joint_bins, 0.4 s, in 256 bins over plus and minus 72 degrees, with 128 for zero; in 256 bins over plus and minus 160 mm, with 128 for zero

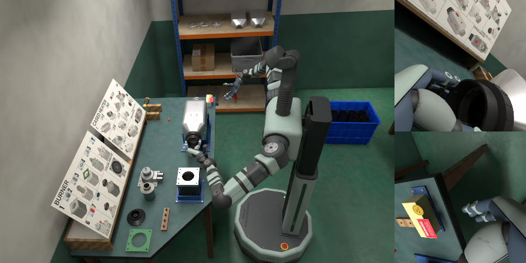R joints 153 74 -41 71 -40 -45 98, 427 -563 864, 82 57 -4, -3 -2 -100, 81, tips 13 -19 99, 17 95 102, 3 99 100, -11 99 97. L joints 66 47 75 114 -28 21 -18, 509 1 910, 18 -98 1, -96 -17 20, 69, tips 11 0 105, 18 -82 106, 3 -80 105, -11 -77 102. Torso joints 672. Base. Camera 142 1100 2060, 21 -70 -68, -97 -23 -7

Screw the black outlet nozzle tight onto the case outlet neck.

128 128 128 128 128 128 128 254 128 128 128 128 128 128 128 128 128 128 128 128 123 125 125 123 111 120 106 170 129 128 129 128 128 128 128 128 128 128 127 128 128 128 128 128
